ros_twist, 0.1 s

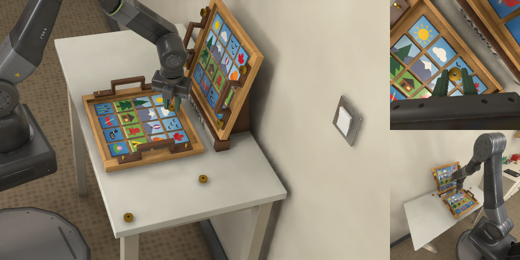R 538 -140 900, 12 10 -99, 67 -74 0, 23. Base. Camera -175 -1270 2019, 43 60 -67, 85 -52 8

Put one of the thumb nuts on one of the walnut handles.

twist: {linear: {x: 0.042, y: 0.241, z: -0.006}, angular: {x: 0.05, y: -0.01, z: 0.38}}
gripper: {position: 0.013}
cmd_vel: {linear: {x: 0.000, y: 0.000}, angular: {z: 0.00}}
